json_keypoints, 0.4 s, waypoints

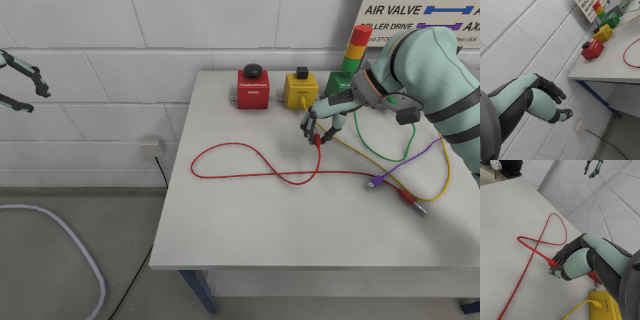R 553 -165 81, 0 1 -100, 21 98 1, 8, tips 12 28 105, 18 48 106, 3 50 105. L 540 352 189, 27 -13 -95, -86 42 -30, 21, tips 12 -23 105, 18 -56 106, 3 -56 105. Base. Head 0 34. Camera 210 -1 408, 66 0 -75, 0 -100 0
{"right": {"points": [553.2, -165.4, 201.0, 549.9, -178.4, 80.9, 555.8, -150.9, 81.1], "thumb": [11.7, 28.2, 104.7], "index": [17.5, 48.1, 105.8], "middle": [3.5, 49.8, 105.1]}, "left": {"points": [507.6, 367.2, 303.6, 522.3, 360.4, 183.0, 557.5, 343.2, 195.2], "thumb": [12.3, -22.7, 104.5], "index": [17.7, -56.4, 105.5], "middle": [3.4, -56.1, 105.2]}, "base": [0.0, 0.0, 0.000], "head": [0.000, 0.602]}

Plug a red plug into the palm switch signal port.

{"right": {"points": [557.0, -163.3, 199.0, 554.7, -172.4, 79.0, 559.0, -152.9, 79.1], "thumb": [13.5, 43.1, 99.9], "index": [17.1, 37.8, 101.9], "middle": [3.6, 46.1, 103.6]}, "left": {"points": [512.5, 369.7, 301.8, 526.1, 362.4, 181.0, 561.6, 345.1, 193.2], "thumb": [12.1, -23.0, 104.8]}, "base": [55.1, 41.3, -0.003], "head": [0.000, 0.583]}
